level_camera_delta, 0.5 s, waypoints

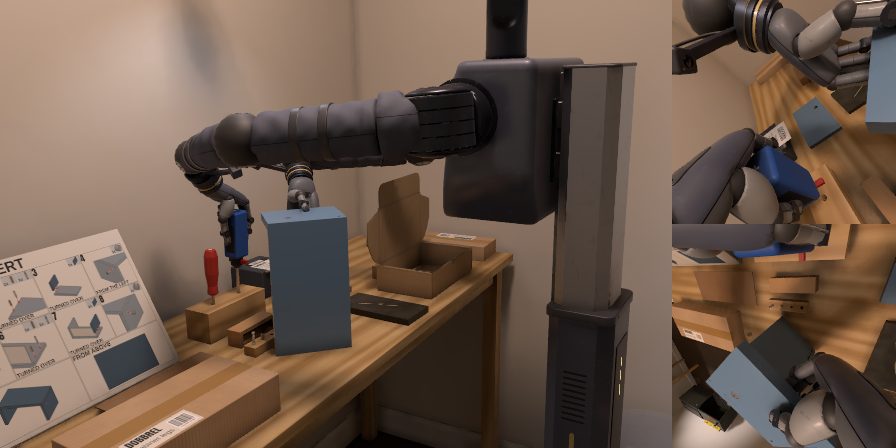R -76 298 1358, 29 -1 -96, -14 99 -5, 9, tips 17 35 123, 22 60 125, 5 58 125, -13 56 121, -27 56 109. L -243 363 1449, -1 100 -1, -54 -1 -84, 36, tips 15 -19 124, 24 -70 125, 7 -70 125, -10 -41 58, -22 -41 52. Base. Camera 569, -1 23 97, 100 4 0

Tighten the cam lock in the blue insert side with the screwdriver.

R500502498501500499491t505538479i499484494m500487493r501494497l500500500 L504407441504504495485t503461486i498520494m499519492r500499498l500499499 B500500500
